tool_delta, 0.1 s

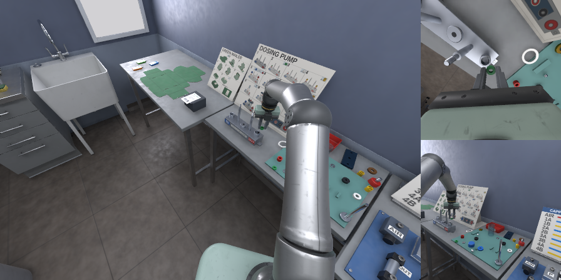R 275 614 656, 0 100 0, 99 0 -10, 21. Base. Camera 729, 0 74 67, 100 0 0

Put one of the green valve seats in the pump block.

R508486513500500497495 B500500500
